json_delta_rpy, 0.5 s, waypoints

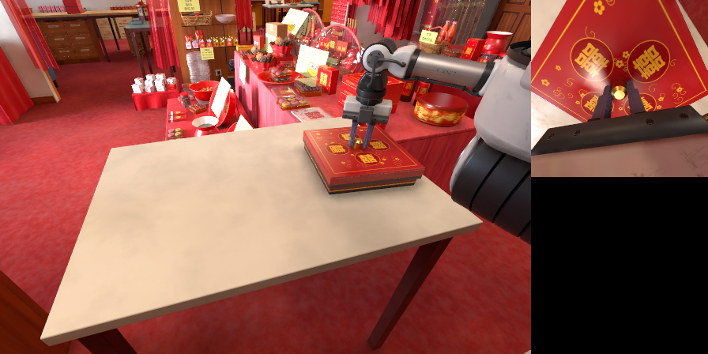R 664 -127 76, 0 0 -100, -60 -80 0, 25. Base. Camera 123 294 441, 77 -21 -61, -27 -96 -1

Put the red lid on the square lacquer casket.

{"arm": {"position": {"x": 0.0, "y": 0.0, "z": 4.9}, "rotation": {"roll": 0.1, "pitch": 0.0, "yaw": 0.3}, "grip": 0.39}, "base": {"forward": -0.6, "left": -0.4, "turn_left": 0.0}}
